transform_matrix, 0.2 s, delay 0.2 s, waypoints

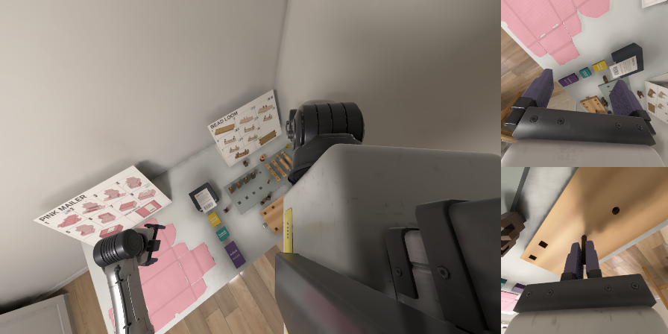R -41 -200 73, 1 1 -100, -100 -6 -1, 9. L 498 4 329, 0 0 -100, 0 -100 0, 94. Base. Head -86 69. Camera 164 -56 974, 3 -36 -93, -100 -7 0
right matrix: 0.060 -0.998 0.007 -0.041 -0.998 -0.060 0.011 -0.200 -0.010 -0.007 -1.000 0.073; gripper: 0.009
left matrix: 1.000 0.000 0.000 0.498 0.000 -1.000 0.000 0.004 0.000 0.000 -1.000 0.329; gripper: 0.094
base: 0.000 0.000 0.000
head: -1.502 1.200

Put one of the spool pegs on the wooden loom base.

right matrix: 0.060 -0.998 0.002 -0.043 -0.998 -0.060 0.003 -0.196 -0.003 -0.003 -1.000 0.071; gripper: 0.000
left matrix: 1.000 0.000 0.000 0.497 0.000 -1.000 0.000 0.004 0.000 0.000 -1.000 0.328
base: 0.000 0.000 0.001
head: -1.499 1.200
